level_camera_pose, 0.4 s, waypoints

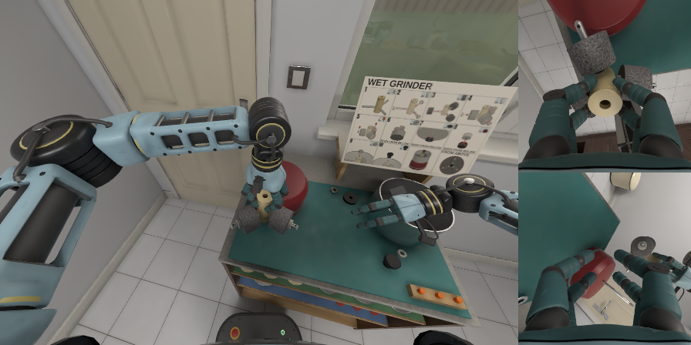R 277 435 232, -82 57 2, -53 -76 -37, 25, tips 19 -21 131, 19 20 130, -19 20 131, -19 -20 131. L 13 375 252, -1 100 0, 91 1 -41, 18, tips 19 18 130, 19 -17 130, -19 -16 130, -19 16 130. Base. Camera 1445, 0 73 68, 100 0 0
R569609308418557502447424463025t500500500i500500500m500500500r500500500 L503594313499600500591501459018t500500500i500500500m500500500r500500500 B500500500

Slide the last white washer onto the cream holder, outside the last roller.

R602613299467594498409467476027t500499500i500501501m500502501r500498500 L503592313500600500550500413003t498474487i508539473m508537475r508463475
